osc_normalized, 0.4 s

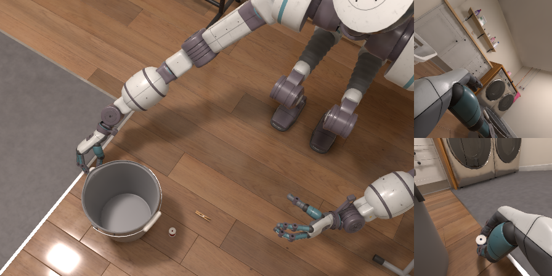R 750 -642 68, 46 44 -77, 68 -73 -1, 11, tips 21 41 153, 30 73 155, 6 71 154. L 587 105 348, 12 -99 0, -95 -12 -30, 119, tips 21 13 152, 30 -130 154, 6 -130 154. Camera 1238 42 1913, -42 -18 -89, -52 85 8

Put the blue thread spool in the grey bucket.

[-0.016, -0.060, 0.577, 0.000, 0.000, 0.000, 1.00, 0.004, 0.014, -0.002, 0.001, -0.008, -0.002, 0.000, 0.000, 0.000, 0.000, 0.001, 0.000, 0.000, 0.000, 0.000, -1.00, 0.000, 0.000, 0.000, 0.000, 0.000, 0.000, 0.000, 0.000, 0.000]
